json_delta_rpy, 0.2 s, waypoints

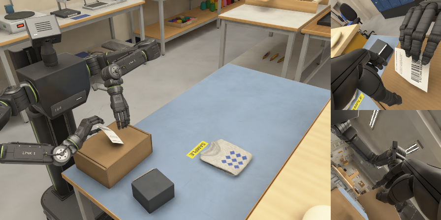R 403 -44 187, 6 92 -39, -20 40 89, 16, tips 13 24 105, 18 53 105, 3 53 106, -10 53 102, -23 55 92. L 448 21 189, -4 -2 -100, -88 48 2, 68, tips 12 1 104, 18 -80 105, 3 -80 105, -11 -80 102, -23 -81 89. Base. Camera 1257 -591 882, -56 63 -55, 77 64 -4

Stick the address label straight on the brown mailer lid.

{"right": {"position": {"x": 0.7, "y": 11.4, "z": -1.6}, "rotation": {"roll": 0.0, "pitch": 0.2, "yaw": 0.2}, "grip": 0.22, "thumb": {"thumb_x": 0.0, "thumb_y": -1.0, "thumb_z": 0.0}, "index": {"index_x": 0.0, "index_y": 0.1, "index_z": 0.6}, "middle": {"middle_x": 0.5, "middle_y": -0.3, "middle_z": 0.0}, "ring": {"ring_x": 0.0, "ring_y": -0.4, "ring_z": 0.2}}, "left": {"position": {"x": -3.4, "y": -0.3, "z": 1.6}, "rotation": {"roll": 0.0, "pitch": 0.0, "yaw": 1.1}, "thumb": {"thumb_x": 0.1, "thumb_y": -0.1, "thumb_z": 0.0}, "index": {"index_x": 0.0, "index_y": -0.2, "index_z": 0.0}, "middle": {"middle_x": 0.0, "middle_y": -0.2, "middle_z": 0.0}, "ring": {"ring_x": 0.1, "ring_y": 0.6, "ring_z": 0.0}, "little": {"little_x": 0.5, "little_y": 0.3, "little_z": -0.3}}, "base": {"forward": -0.1, "left": 0.0, "turn_left": 0.0}}
